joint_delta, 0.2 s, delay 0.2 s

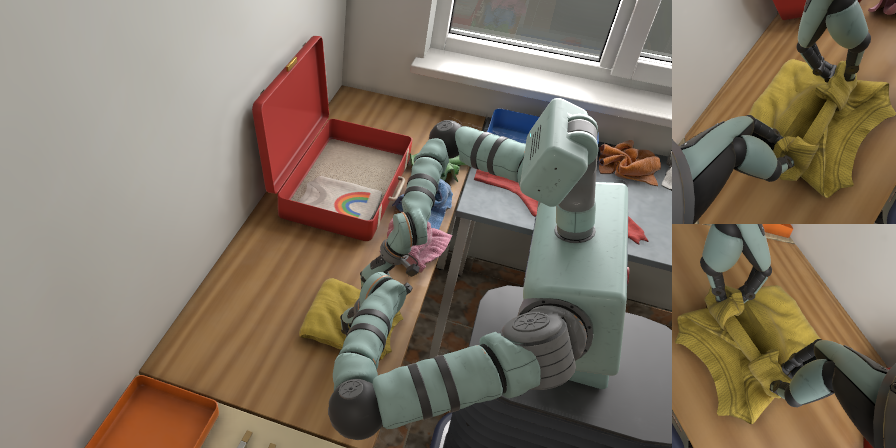R joints 84 49 -82 122 77 -87 110, 430 -53 43, -27 0 -96, 93 24 -26, 1, tips 15 35 103, 17 50 105, 3 48 105. L joints 77 53 -76 125 77 -89 106, 430 82 43, -27 0 -96, -93 24 26, 0, tips 11 -39 102, 19 -49 105, 4 -49 106. Torso joints 154. Base. Camera 236 957 1171, 22 -71 -67, -94 -33 4

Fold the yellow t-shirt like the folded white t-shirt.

R499499499500498500501499t499505498i500492497m501499499 L498499499500497500500506t502510503i499499500m499499500 B500500500
